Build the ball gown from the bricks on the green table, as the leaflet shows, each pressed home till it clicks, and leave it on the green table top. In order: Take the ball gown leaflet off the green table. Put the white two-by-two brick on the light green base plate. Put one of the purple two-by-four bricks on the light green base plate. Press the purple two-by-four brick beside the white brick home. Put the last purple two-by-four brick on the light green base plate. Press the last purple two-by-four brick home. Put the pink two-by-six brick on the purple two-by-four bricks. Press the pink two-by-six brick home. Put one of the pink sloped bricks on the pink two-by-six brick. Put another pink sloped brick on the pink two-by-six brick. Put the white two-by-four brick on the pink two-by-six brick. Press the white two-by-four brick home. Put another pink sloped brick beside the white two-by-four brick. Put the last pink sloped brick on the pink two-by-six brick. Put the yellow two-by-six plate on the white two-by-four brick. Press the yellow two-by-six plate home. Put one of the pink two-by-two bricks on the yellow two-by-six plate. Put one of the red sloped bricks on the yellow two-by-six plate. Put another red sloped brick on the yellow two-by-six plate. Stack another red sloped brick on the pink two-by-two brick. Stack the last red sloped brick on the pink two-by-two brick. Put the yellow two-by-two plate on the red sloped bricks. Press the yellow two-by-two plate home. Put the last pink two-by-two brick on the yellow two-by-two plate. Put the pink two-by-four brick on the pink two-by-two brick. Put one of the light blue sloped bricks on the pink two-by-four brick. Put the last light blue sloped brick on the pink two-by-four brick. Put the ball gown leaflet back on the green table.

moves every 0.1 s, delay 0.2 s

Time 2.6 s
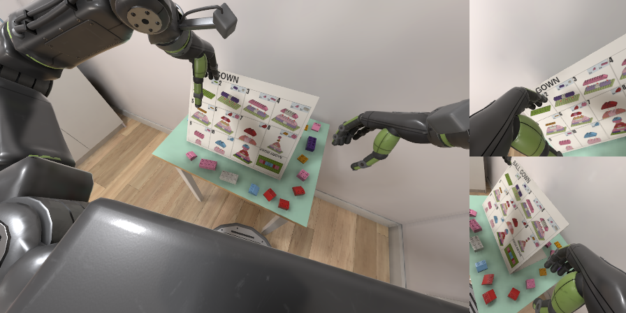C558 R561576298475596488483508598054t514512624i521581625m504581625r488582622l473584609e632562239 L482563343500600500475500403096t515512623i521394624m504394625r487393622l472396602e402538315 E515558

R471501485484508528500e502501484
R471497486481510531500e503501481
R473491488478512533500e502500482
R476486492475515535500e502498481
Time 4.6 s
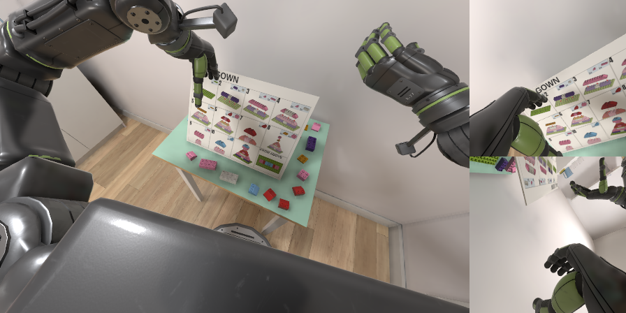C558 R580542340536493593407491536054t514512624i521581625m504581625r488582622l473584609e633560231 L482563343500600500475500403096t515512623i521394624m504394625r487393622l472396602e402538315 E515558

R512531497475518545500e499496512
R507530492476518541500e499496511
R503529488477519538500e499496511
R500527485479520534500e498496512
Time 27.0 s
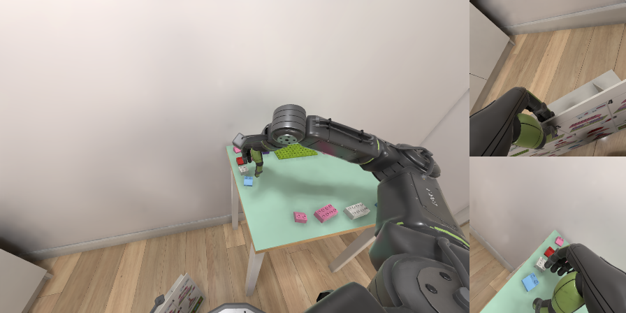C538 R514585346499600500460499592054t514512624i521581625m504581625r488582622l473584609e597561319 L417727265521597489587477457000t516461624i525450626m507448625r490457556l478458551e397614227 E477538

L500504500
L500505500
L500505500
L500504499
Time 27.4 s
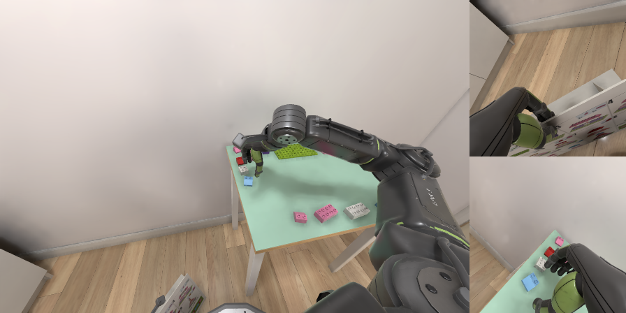C538 R514585346499600500460499592054t514512624i521581625m504581625r488582622l473584609e597561319 L417730265521597489587477457000t516461624i525450626m507448625r490457556l478458551e399616227 E477538

L501498499
hold
Lt505476489i495514494m499509496
hold
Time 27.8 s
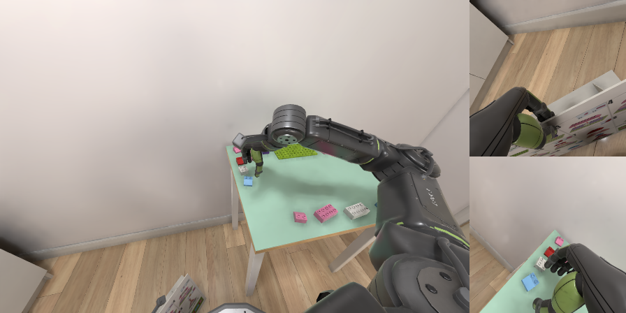C538 R514585346499600500460499592054t514512624i521581625m504581625r488582622l473584609e597561319 L417730265521597489587477457000t516461624i525450626m507448625r490457556l478458551e399616227 E477538

Li493515493
hold
hold
Li495513494
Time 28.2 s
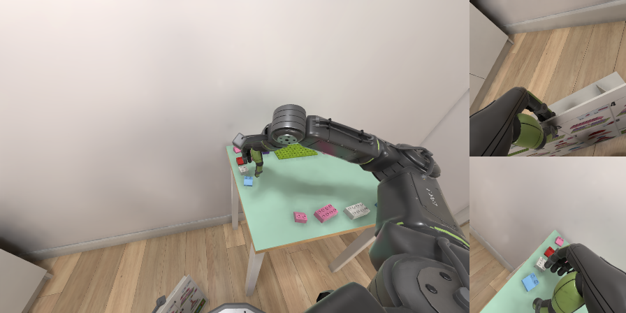C538 R514585346499600500460499592054t514512624i521581625m504581625r488582622l473584609e597561319 L417731265521597489587477457000t516461624i526450625m507447625r490457556l478458551e399616227 E477538

L500498499
hold
Lt505477490i501512495
L500499500
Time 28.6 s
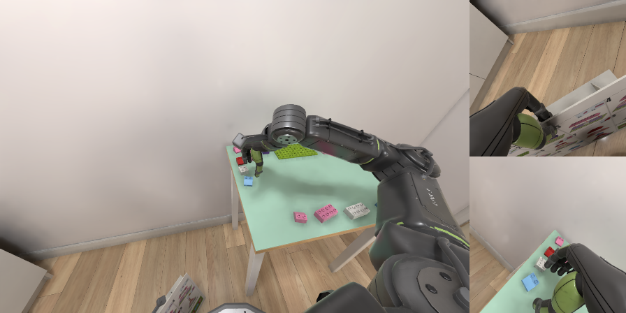C538 R514585346499600500460499592054t514512624i521581625m504581625r488582622l473584609e597561319 L417730265521597489587477457000t516461624i519449626m507448625r490457556l478458551e399616227 E477538

hold
L499500501500500499500t501484494i498511496m499505497
L494501503499500497500t499495498i497503499m500501499
L489502506498500495500t499501500i498499500m500499500
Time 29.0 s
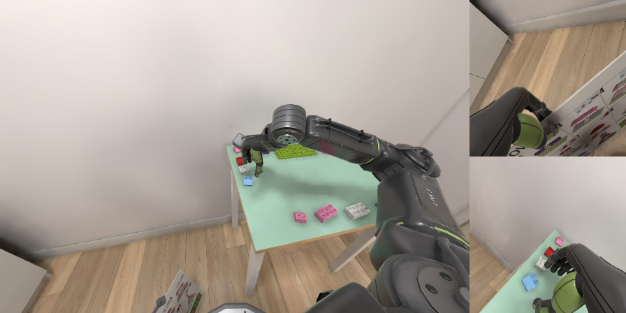C538 R514585346499600500460499592054t514512624i521581625m504581625r488582622l473584609e597561319 L417731265521597489587477457000t519461624i524448626m507449625r490457556l478458551e399616227 E477538

L483504508497500494500t499503500i498496500m500497500
L481505509497500492500t499505500i499493501m500494500
L481506510496500492500t498519499i499479498m500485499r500501504l500501501
L481507510496500492500t498527500i499473498m500472499l501502505
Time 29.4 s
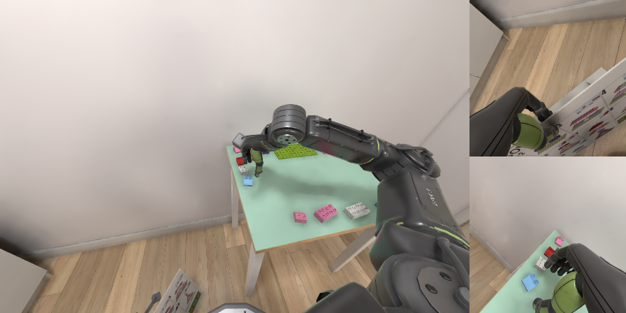C538 R514585346499600500460499592054t514512624i521581625m504581625r488582622l473584609e597561319 L412732267528595486585468459003t518463624i522445626m507446625r490457556l478458551e398614230 E477538

L484507509497501492500t498520500i501481499m499474498r500502507l500502504
L486507507497500493500i502488500m498475497l501501506
L488506505497500495500m498492499r500501505l500501504
L490502505498500497500i501498500m500502501r500500502l501500504e508501511
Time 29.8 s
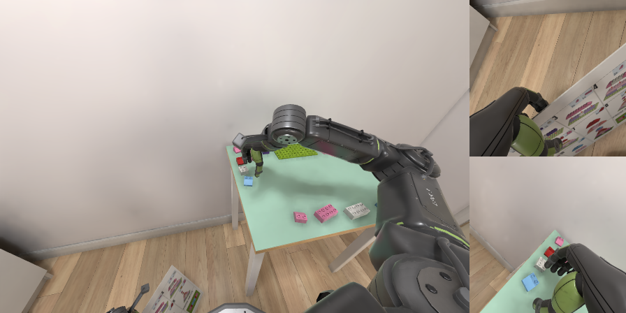C538 R514585346499600500460499592054t514512624i521581625m504581625r488582622l473584609e597561319 L404736271540590481580456460054t516487624i522420625m507418624r490459562l478460555e400614236 E477538

L491493505m500507502r500500502l500500502e496494507
L491483506m501505502
L488472505500501500500
L487462507501502501500m500501500
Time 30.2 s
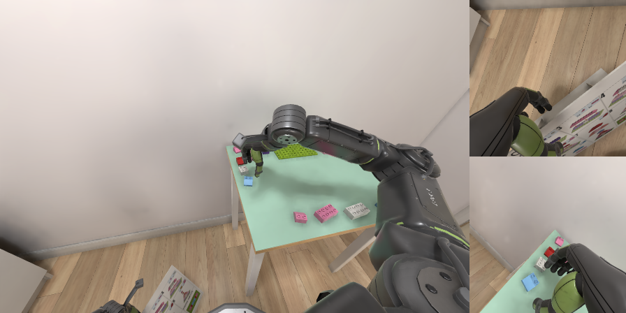C538 R514585346499600500460499592054t514512624i521581625m504581625r488582622l473584609e597561319 L400735273543588479579452462057t515488624i523417626m506416625r490460565l479461559e399612239 E477538

L494452506502505503500m500501500
L502445505503509505500
L505441505504511506500e470461485
L507439505504511506500e475462485
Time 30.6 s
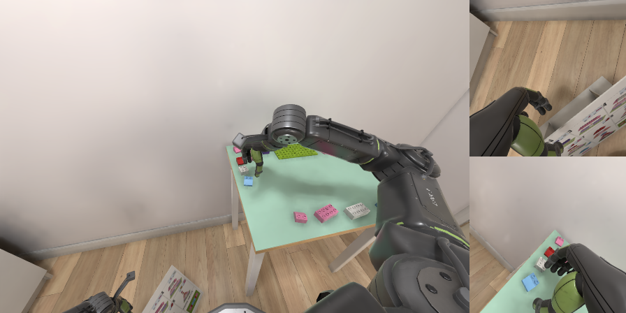C538 R514585346499600500460499592054t514512624i521581625m504581625r488582622l473584609e597561319 L396714276537590478578457454056t515488624i524417626m506418625r490460566l478461559e384597233 E477538

L508439504504511506500e480466483
L507439504505512506500e483468481
L507439504505512506500e486470481
L508439504505512505500e489472481
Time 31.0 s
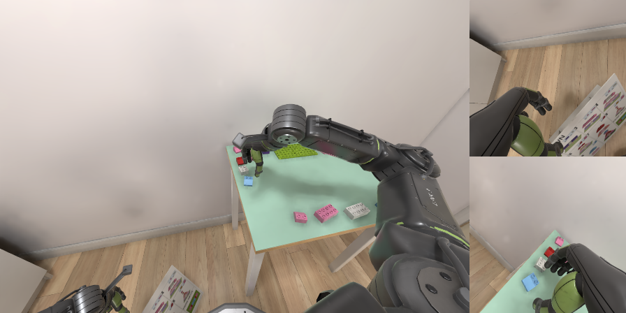C538 R514585346499600500460499592054t514512624i521581625m504581625r488582622l473584609e597561319 L398691279526594480574467441056t515488624i524417626m506418625r490460566l478461559e375582226 E477538

L507439504505512505500e491473480
L507440504506512505500e493474481
L507440504506512505500
L507439503506512505500
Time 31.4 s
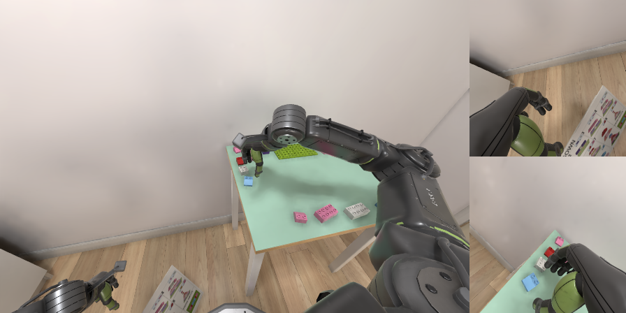C538 R514585346499600500460499592054t514512624i521581625m504581625r488582622l473584609e597561319 L401664281514598485564479426056t515488624i524417626m506418625r490460566l478461559e371570217 E477538

L507440504506512504500
L507442504506511504500
L506447503506510503500
L505455503505509502500
